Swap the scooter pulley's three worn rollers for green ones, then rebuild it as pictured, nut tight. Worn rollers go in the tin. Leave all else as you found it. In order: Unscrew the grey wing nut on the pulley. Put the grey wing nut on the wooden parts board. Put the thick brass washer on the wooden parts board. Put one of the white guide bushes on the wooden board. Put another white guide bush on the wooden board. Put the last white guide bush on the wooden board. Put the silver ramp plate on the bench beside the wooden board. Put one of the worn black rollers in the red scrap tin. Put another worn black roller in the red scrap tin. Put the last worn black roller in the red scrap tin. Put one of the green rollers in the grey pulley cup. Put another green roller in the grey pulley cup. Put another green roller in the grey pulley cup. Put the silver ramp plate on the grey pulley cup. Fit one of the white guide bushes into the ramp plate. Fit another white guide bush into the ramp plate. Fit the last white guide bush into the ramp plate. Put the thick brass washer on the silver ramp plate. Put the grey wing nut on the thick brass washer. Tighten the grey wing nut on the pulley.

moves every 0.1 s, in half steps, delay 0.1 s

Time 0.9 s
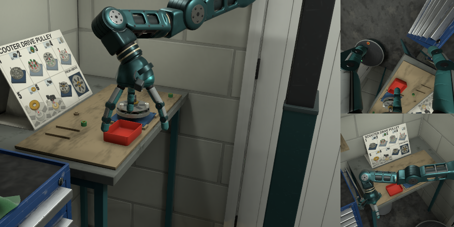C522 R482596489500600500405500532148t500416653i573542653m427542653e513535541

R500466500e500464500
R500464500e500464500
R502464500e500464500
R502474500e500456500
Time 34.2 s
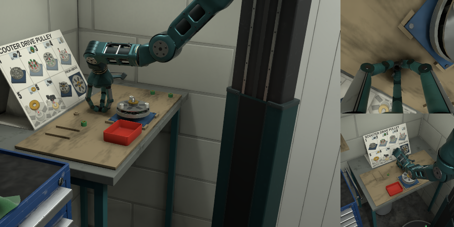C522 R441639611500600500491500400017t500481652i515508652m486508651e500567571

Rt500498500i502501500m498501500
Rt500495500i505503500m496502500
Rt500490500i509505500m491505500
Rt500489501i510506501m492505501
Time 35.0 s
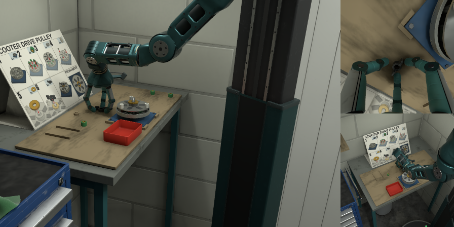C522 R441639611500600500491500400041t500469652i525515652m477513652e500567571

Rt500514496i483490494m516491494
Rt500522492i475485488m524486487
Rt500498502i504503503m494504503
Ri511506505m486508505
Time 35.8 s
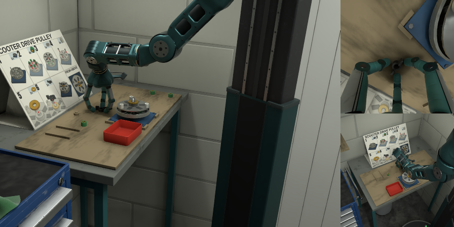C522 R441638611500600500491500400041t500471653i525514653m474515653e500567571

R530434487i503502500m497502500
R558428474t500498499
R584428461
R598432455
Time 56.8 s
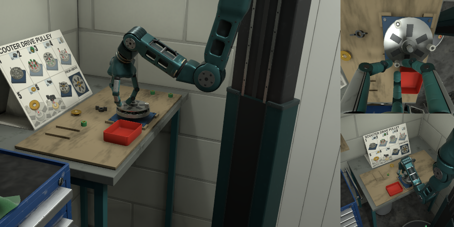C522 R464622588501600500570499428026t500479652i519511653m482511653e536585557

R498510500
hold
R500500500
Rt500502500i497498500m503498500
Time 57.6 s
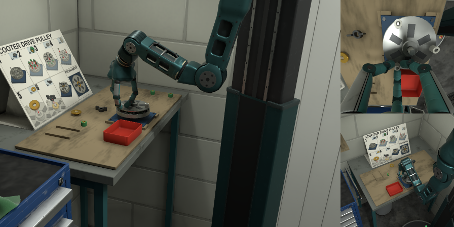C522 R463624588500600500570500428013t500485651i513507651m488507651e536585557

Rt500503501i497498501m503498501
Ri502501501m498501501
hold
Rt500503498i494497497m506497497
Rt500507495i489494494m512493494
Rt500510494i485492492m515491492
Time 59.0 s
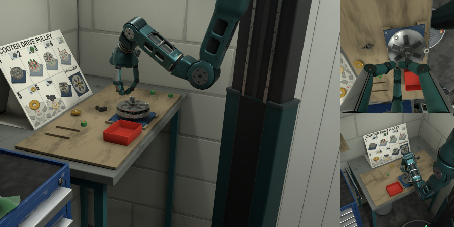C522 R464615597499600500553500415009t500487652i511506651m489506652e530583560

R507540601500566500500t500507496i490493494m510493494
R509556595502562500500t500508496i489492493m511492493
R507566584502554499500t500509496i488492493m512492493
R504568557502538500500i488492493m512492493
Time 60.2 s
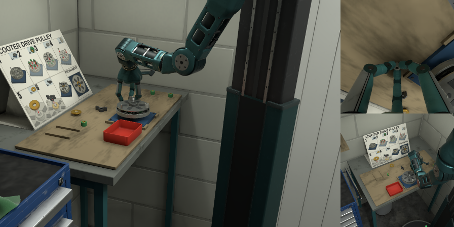C522 R467638627500600500488500401009t500487652i511506652m489506652e519578573

Rt500501499i498498499m502498499
Rt500499500i501500500m499500500
Rt500499500i501501500
Rt500498500i502501500m498501500
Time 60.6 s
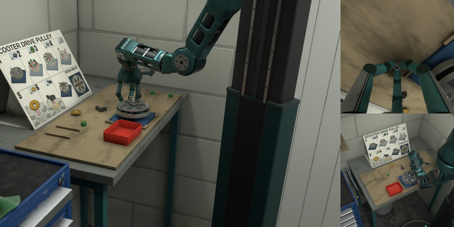C522 R466638627500600500488500401011t500486652i512507652m488507652e519578573

Rt500498500i502501500
Rt500494500i505503500m495503500
Rm495503500
Ri504502500
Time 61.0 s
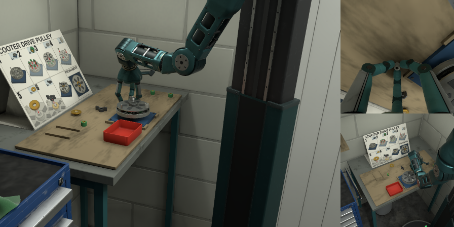C522 R466638627500600500488500401016t500483652i514508652m486508652e519578573

hold
hold
Rm499501500
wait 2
R500484500
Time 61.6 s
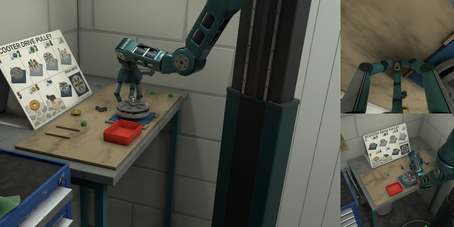C522 R467638627500600500488500401025t500479652i518510652m482511652e519578573

R501466496500498500500
R503448478500482500500
R509434455500468500500
R513426431500480500500
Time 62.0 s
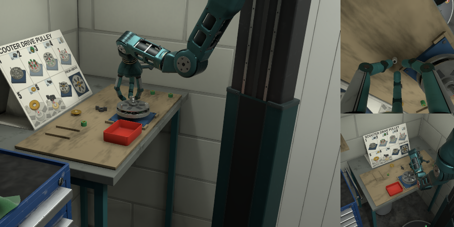C522 R467630624500600500497500400026t500479652i518510652m481511652e521579572

R516428421500500500500
R512446437500518500500
R505470462498528500500
R500486484499520498500
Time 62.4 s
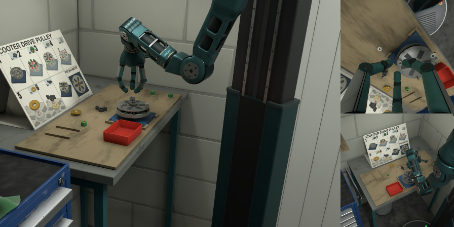C522 R470616610499600501495501400026t500479652i518510652m481511652e525582565

R499496498
hold
hold
hold
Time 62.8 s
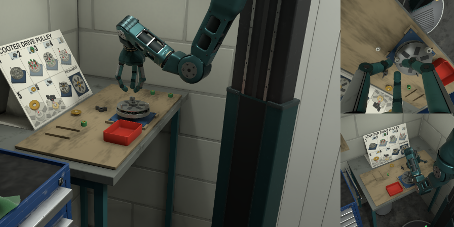C522 R470616609500600501489501401026t500479652i518510652m481511652e524581565

hold
hold
hold
R500516500
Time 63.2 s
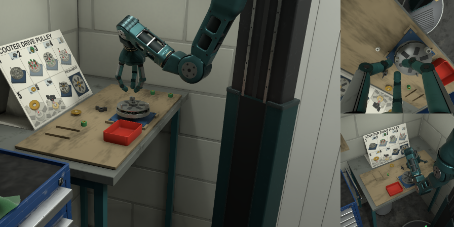C522 R470616609500600501489501401026t500479652i518510652m481511652e524581565

R500530500
R500532498
R500528500
R500524500500500502500
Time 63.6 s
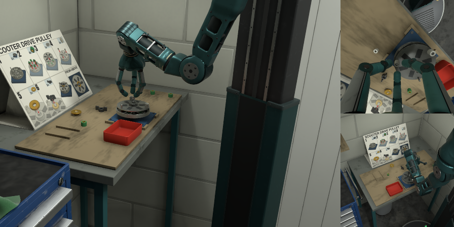C522 R470621609500600500489500401026t500479652i518510652m481511652e525582564

R500518500
hold
hold
Rt500502500i498499500m502499500
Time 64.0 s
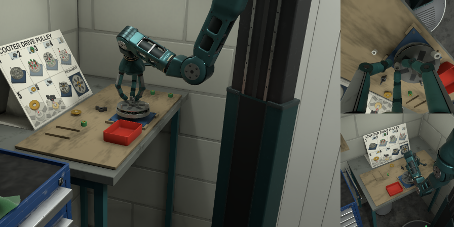C522 R470624609500600500489500401026t500479652i518510652m481511652e526582564

Rt500508500i493496500m507496500
Rt500504500i497498500m503498500
Rt500504499i495497498m506497498
Rt500501500i499499500m502499500
Rt500504500i497498500m504498500
Ri498499501
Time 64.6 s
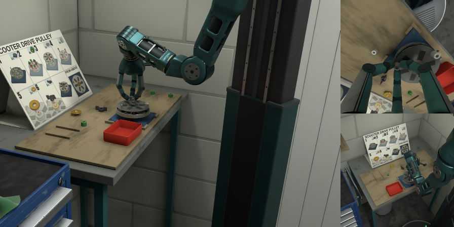C522 R470624609500600500489500401013t500485652i513507651m487507652e526582564

Rt500499500i497498500m503498500
Rt500503498i497498498m504498498
Rt500507496i492495495m509495495
Rt500512495i487493492m513492492
Rt500511495
hold
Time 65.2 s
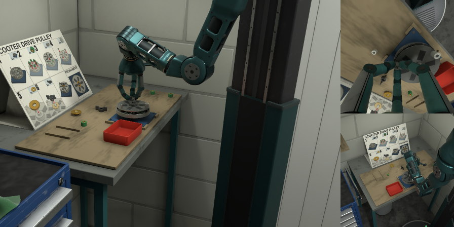C522 R470624609500600500489500401008t500487652i511506652m490506652e526582564

hold
R500474498
R500452500500498500500
R491458510500480500500
R478484521500462500500
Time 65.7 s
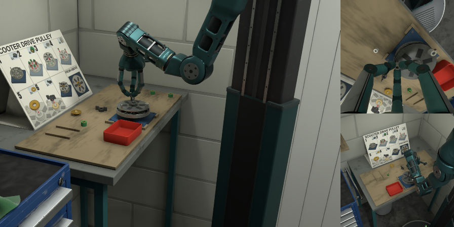C522 R470619609500600500489500401008t500487652i511506652m490506652e525582564

R461514540500454500500t500506497i492495496m507496496
R447540555500452500500
R442558559500464500500t500507497i491494495m508495495
R445564556500478500500t500508496i490493494m509494494
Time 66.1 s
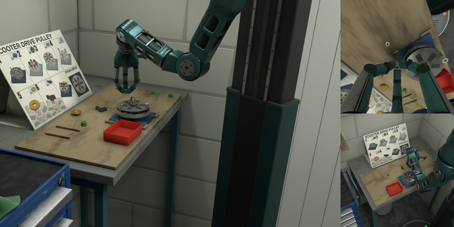C522 R462621617500600500521500402009t500487652i511507652m490506652e521580568

R461558540501496502500t500509496i488493493m511494494
R478550523501510502500t500510495i488492492m511494493
R489542510i488492492
R498532501i488492492
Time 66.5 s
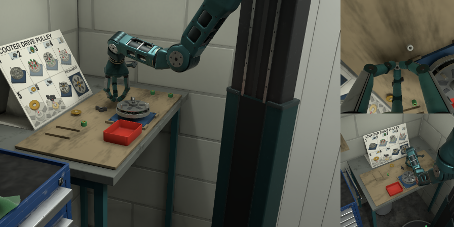C522 R453634626501600499526499404008t500487652i511506652m490506651e514575575

R500518500t500508496i490493494m509495495
Rt500506497i492494496m506496497
Ri492494496
Ri492494495m507496496
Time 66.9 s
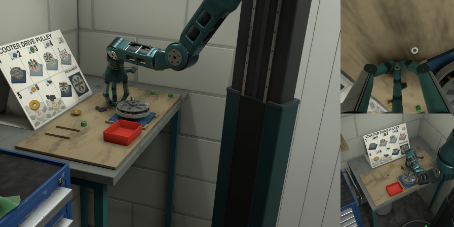C522 R453638626500600500525500403008t500487652i511506652m490506651e513574575

Rt500505498i494495496m505497497
R500500498t500502499i498498499m502499499
Rt500499500i501500500m499500500
Rt500499500i501501500
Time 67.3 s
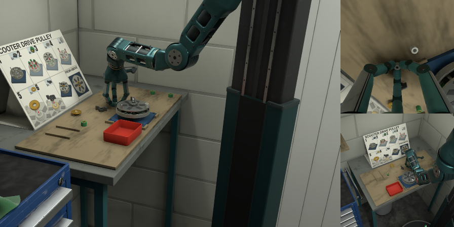C522 R453638626500600500525500403009t500487652i512507652m489506652e513575575

Rt500498500i502501500m498501500
Rt500498500i502501500m498501500
Rt500494500i505503500m495503500
Rm495503500
Rt500496500m495503500
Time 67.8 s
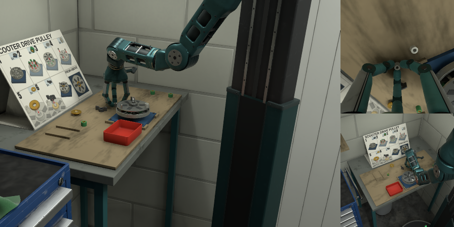C522 R453638626500600500525500403016t500483652i515508652m486508652e513575575

hold
Rt500499500
hold
hold
R500484500
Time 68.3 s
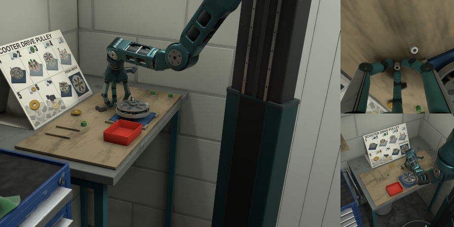C522 R453638626500600500525500403026t500479652i518510652m482511652e513575575

R503466497
R517448482
R536438464
R558434442
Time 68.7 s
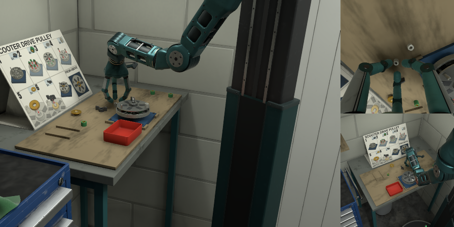C522 R454632625500600500525500403026t500479652i518510652m482511652e515576573

R573436426
R579444415
R582454413
R581468415
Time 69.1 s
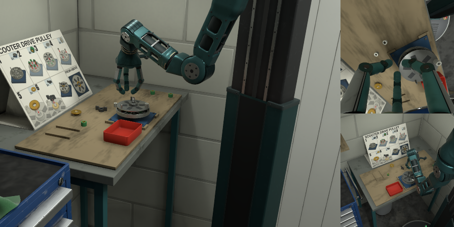C522 R468618610499600501525501403026t500479652i518510652m482511652e528583564

R575482424
R555502444
R531516467
R514516487
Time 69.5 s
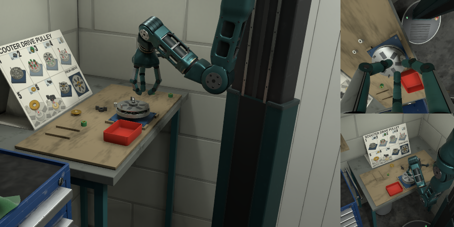C522 R484613594499600500525501403026t500479652i518510652m482511652e543586555

hold
hold
hold
hold
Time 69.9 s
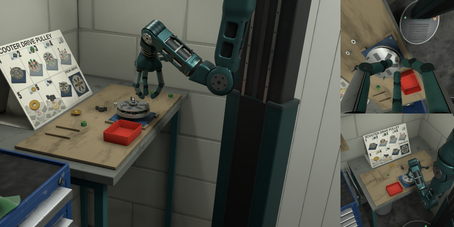C522 R485616593500600500525500403026t500479652i518510652m482511652e545586554

hold
hold
hold
R500516500
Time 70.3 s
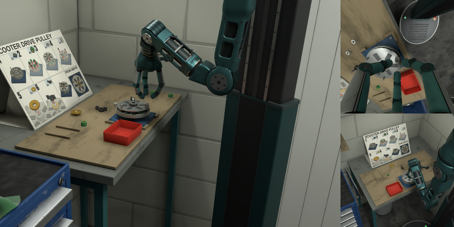C522 R485615593500600500525500403026t500479652i518510652m482511652e545586554

R500530498
R500534498
R500528498
R500522500
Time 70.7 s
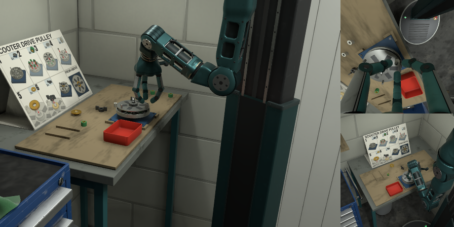C522 R485621593500600500525500403026t500479652i518510652m482511652e547586553

R500518500
hold
hold
hold
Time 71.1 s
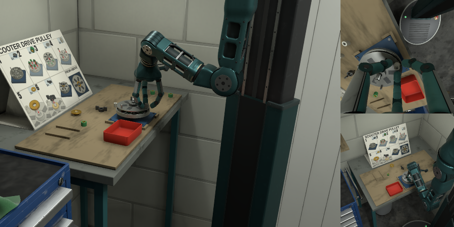C522 R485624592500600500525500403026t500479652i518510652m482511652e548586553

Rt500505500i496498500m504498500
Rt500511500i491495500m509495500
Rt500504500i497499500m503498500
Rt500504498i494497497m505497498
Rt500506496i492495495m508496495
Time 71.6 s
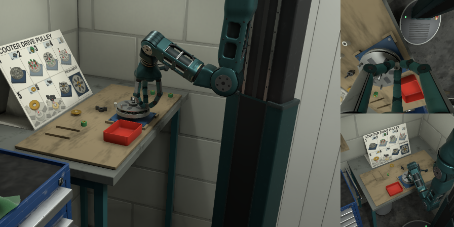C522 R485624593500600500525500403013t500485653i513507652m487508652e549586553

Rt500505498i494496497m506497497
Rt500503499i496498498m503498499
Rt500504498i495497497m504498498
Rt500506497i493496496m505497497
hold
Ri494496497
R500486500
R500460500
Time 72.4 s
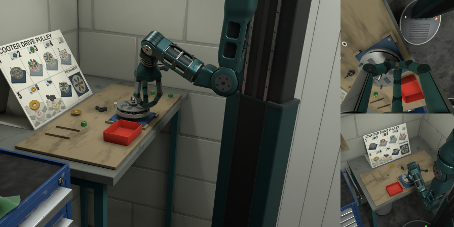C522 R485624593500600500525500403009t500486651i511506651m489506650e549586553

R495450513
R486464538
R474490570
R463512596
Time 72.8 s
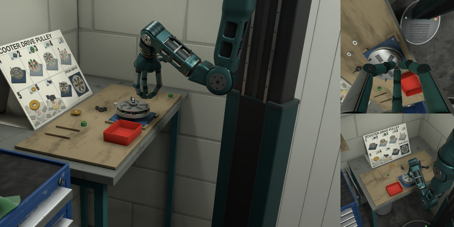C522 R484616596500600500525500403009t500486651i511506651m489506650e543586555

R459530611
R458540615t500507497i492495496m507496497
R459546611t500508496i491494494m508495495
R461552606i490494494m509494495
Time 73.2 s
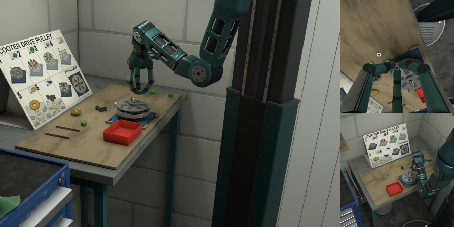C522 R475622619501600499525499403009t500486651i511506651m489506650e531583566

R467554591
R476550564i491494495
R486544538i491494495
R494538515
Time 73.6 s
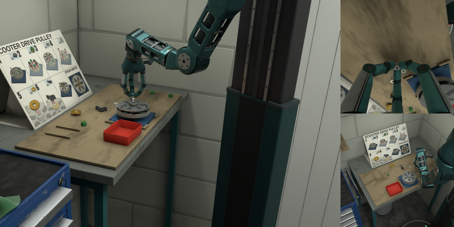C522 R468632638501600499525498403008t500487651i511506650m490506650e522577578

R500526500
R501512496t500506497i493495496m506496496
Rt500505498i495496498m504497498
Rm504497498
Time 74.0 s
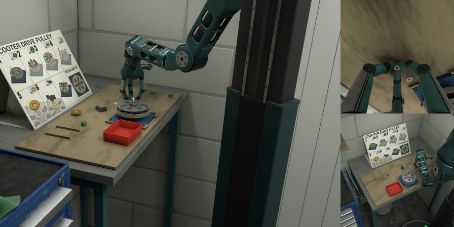C522 R468638640500600500525499403009t500486651i511506651m490506650e521577579

Ri495496497m505496498
Rt500503499i497498498m503498499
R500500500t500500499i500500499m500500499
Rt500499500i501500500
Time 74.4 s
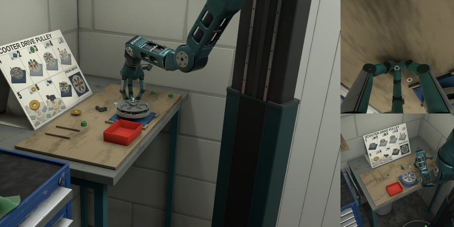C522 R468638640500600500525500403009t500486652i511506651m489506651e521577579

Rt500498500i501501500m499501500
Rt500498500i502501500m498501500
Rt500497500i503501500m497502500
Rt500497500i503502500
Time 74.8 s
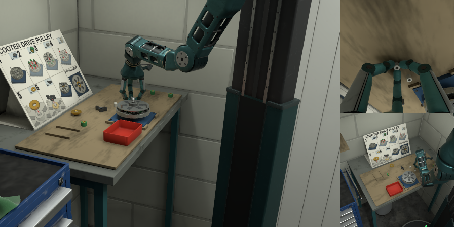C522 R468638640500600500525500403013t500484652i513507651m488507650e521577579

Rt500497500i504502500m497502501
Rt500497501i503502501m497502502
Ri503502501m497502502
hold
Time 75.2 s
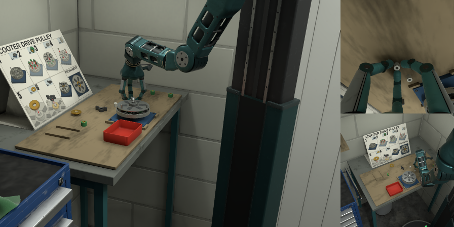C522 R468638640500600500525500403021t500480652i516509651m484509651e521577579

Rt500499500
Rm499501500
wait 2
R500484500
R501468496t500497500i503502500m497502500
R504458476t500492500i507504500m493504500
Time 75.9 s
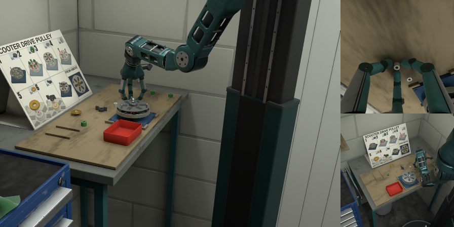C522 R468637640500600500525500403026t500479652i518510652m482511652e521577579

R506452450
R509450424
R510452404
R511456391
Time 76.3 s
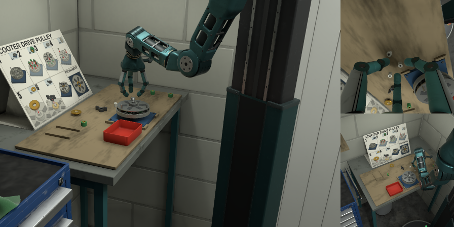C522 R469627630500600500525500403040t500471652i524514652m476514652e525580572

R512460389
R512466396
R511474408
R508486430
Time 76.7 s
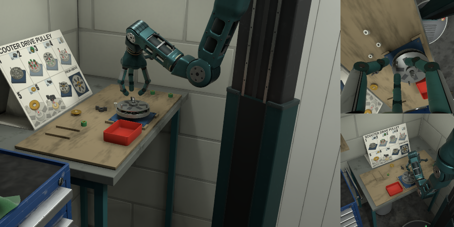C522 R471618607500600501525501403041t500471652i525514652m475514652e531584562

R505496454
R502500478
R500500494
hold
